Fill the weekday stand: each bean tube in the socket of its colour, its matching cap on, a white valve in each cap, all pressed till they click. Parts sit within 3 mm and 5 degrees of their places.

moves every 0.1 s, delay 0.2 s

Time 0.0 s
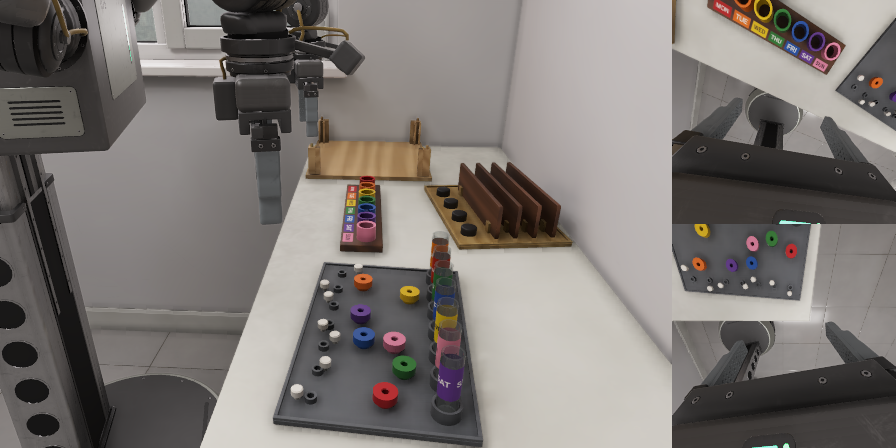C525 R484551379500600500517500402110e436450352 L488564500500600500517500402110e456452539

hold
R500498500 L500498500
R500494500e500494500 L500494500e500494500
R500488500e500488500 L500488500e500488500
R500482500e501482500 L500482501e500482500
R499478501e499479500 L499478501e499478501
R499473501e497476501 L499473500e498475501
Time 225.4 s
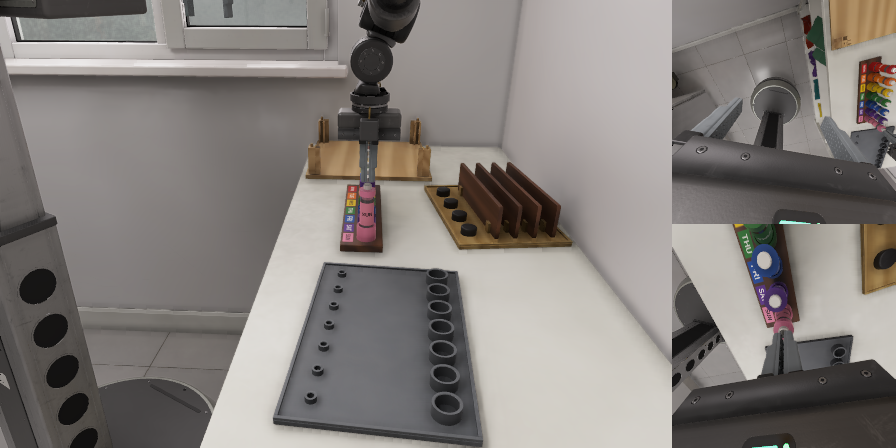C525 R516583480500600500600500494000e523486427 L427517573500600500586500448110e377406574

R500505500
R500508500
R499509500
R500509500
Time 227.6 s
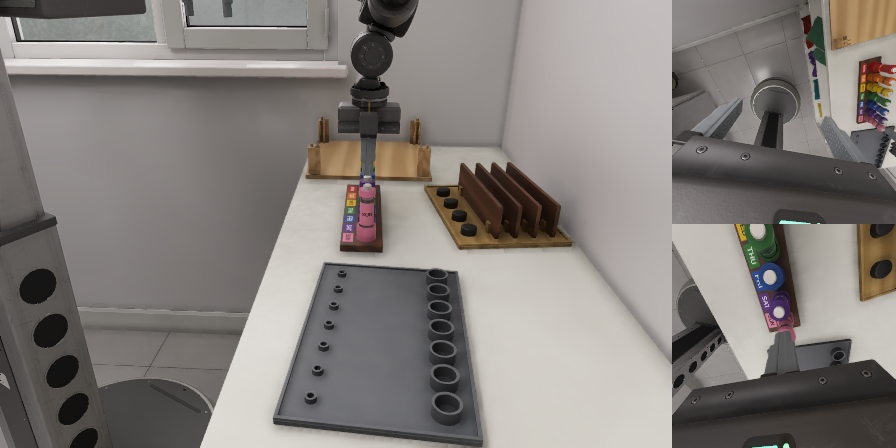C525 R517581487500600500600500494000e524489432 L427517573500600500586500448110e376406574

R501506507
R500503502
R499501500
R500503500
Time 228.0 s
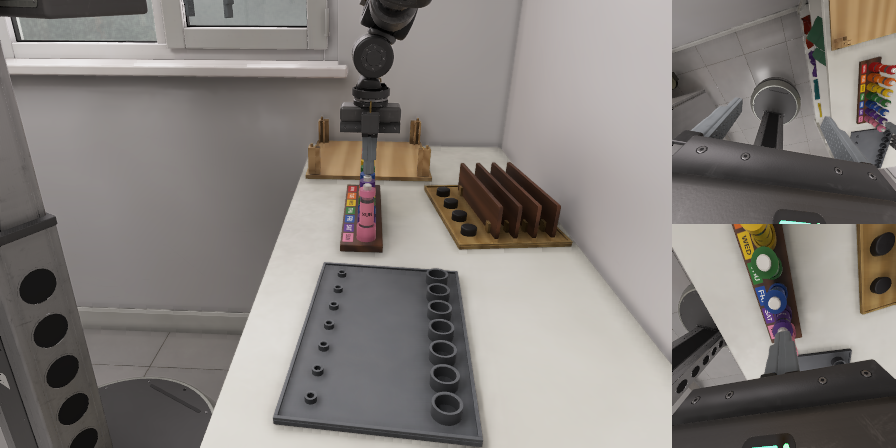C525 R517584492500600500600500494000e524492437 L427517573500600500586500448110e377406574

R500507500
R500510500
R500511500
R499513499
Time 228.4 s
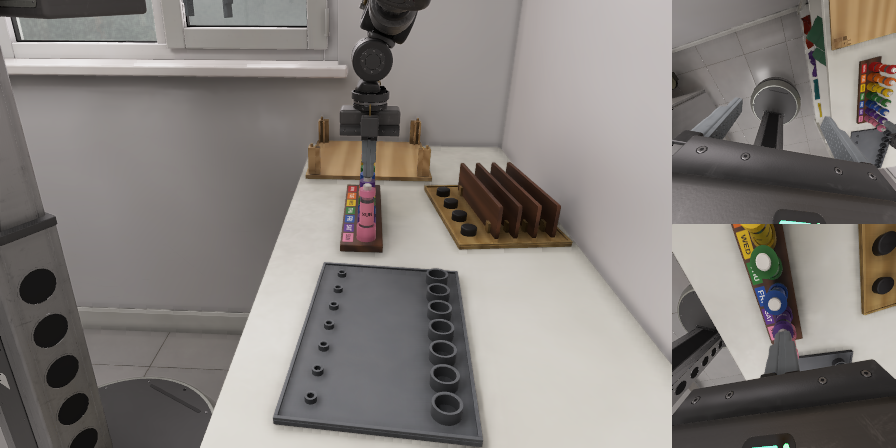C525 R517585492500600500600500494000e523493437 L427517573500600500586500448110e377406574

R499516499
R500518499
R500520499
hold
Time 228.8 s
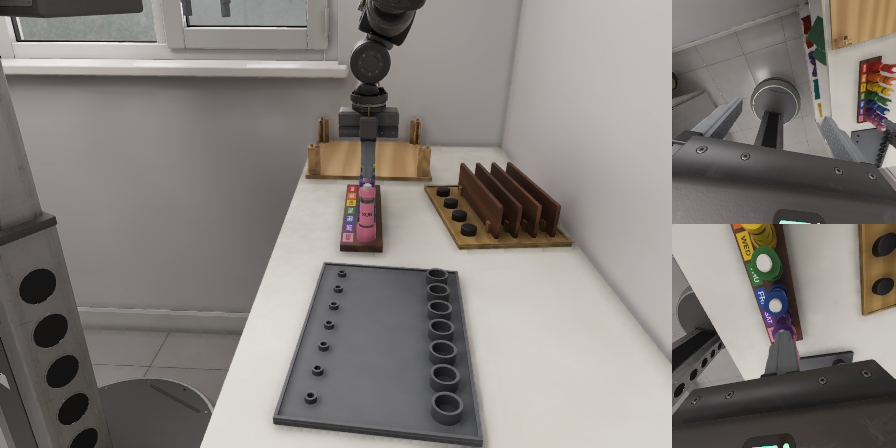C525 R517586492501600501600499494000e523493437 L426516573500600500586500448110e377406574

hold
R500521498
R500522498
R500523498
hold
R500524498
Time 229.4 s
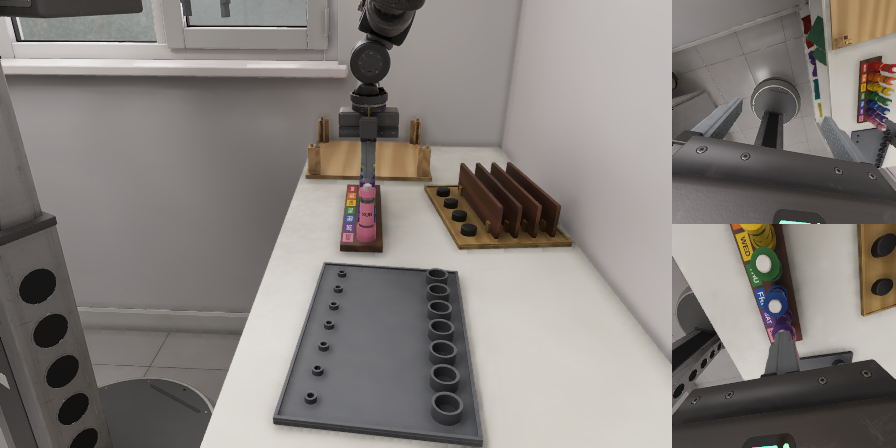C525 R517586492501600501600499494000e523493437 L426517573500600500585500448110e377406574

hold
hold
R500517498
R500511498
R500506499
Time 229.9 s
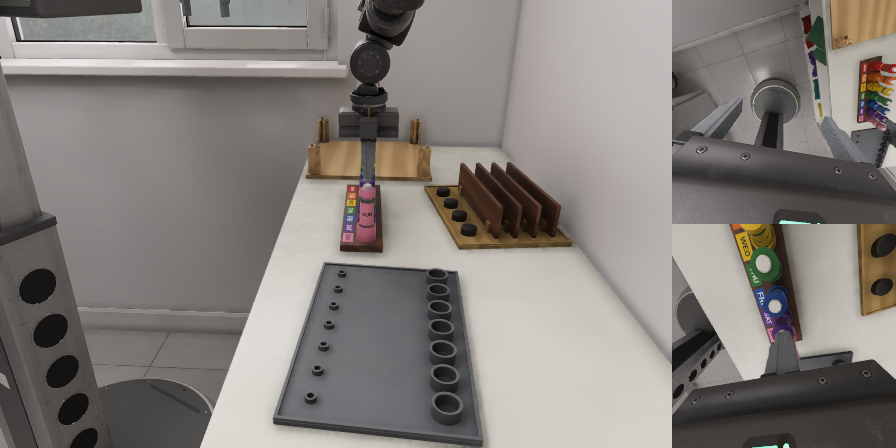C525 R517586492501600501600499494000e523493437 L426517573500600500586500448110e377406574

R500503499
R499502499
hold
hold
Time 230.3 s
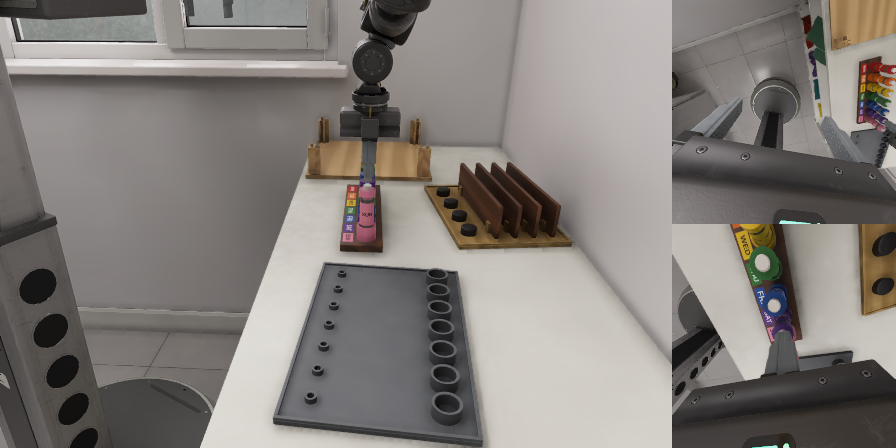C525 R517585492500600500600500494000e524493437 L427517573500600500586500448110e376406574

hold
R500500500
R500498500500500500526
R500497500
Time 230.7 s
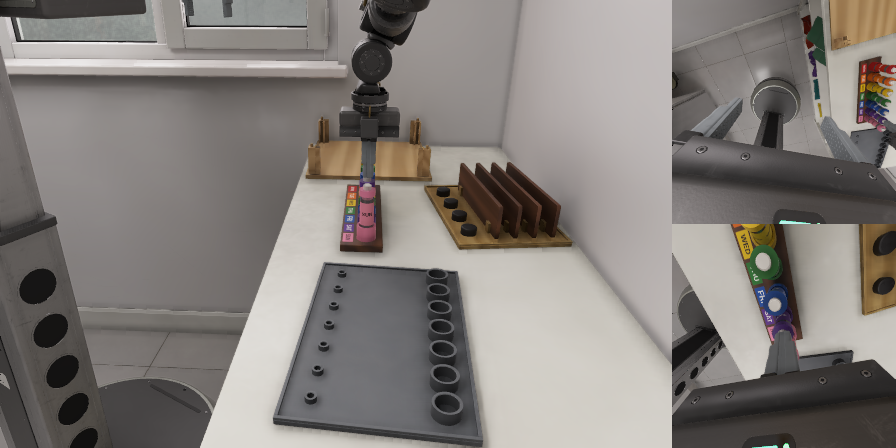C525 R517585492500600500600500494000e523493437 L427517573500600500586500448110e376406574

hold
hold
R499501500
R500504500
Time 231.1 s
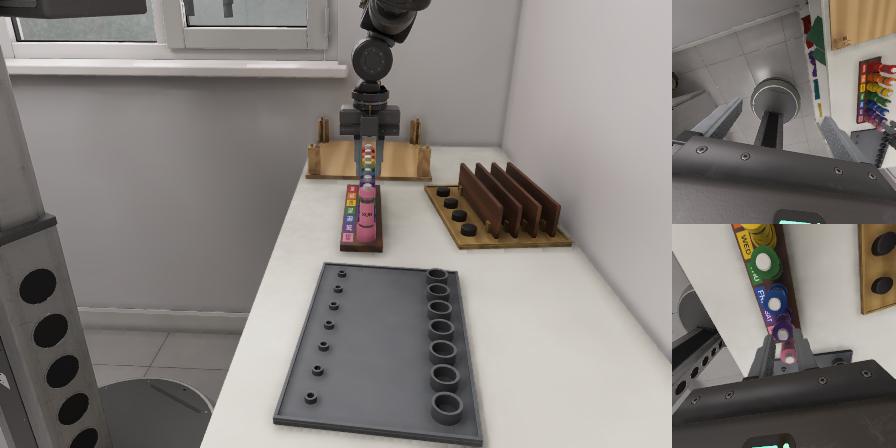C525 R517584492500600500600500494026e524493437 L427517573500600500586500448110e376406574

R500507500
R500507500
R499505500
hold
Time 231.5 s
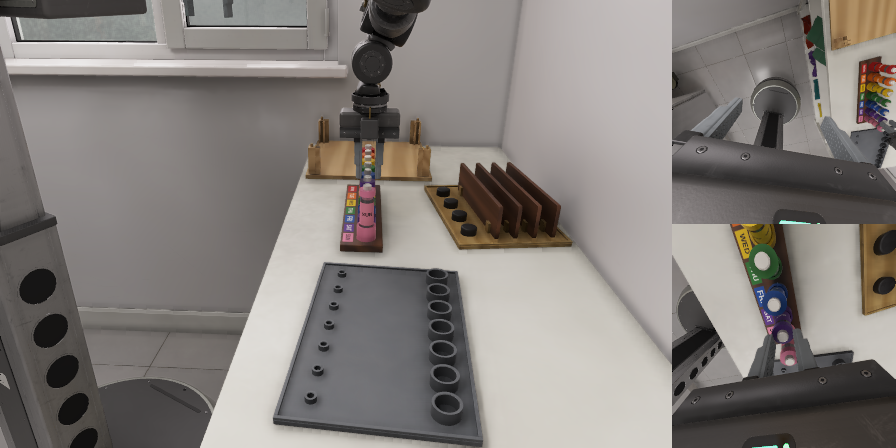C525 R517587492500600500600500494026e523494437 L427517573500600500586500448110e377406574

hold
R500500500500500500497
R500500500500500500496
hold
R500500500500500500497
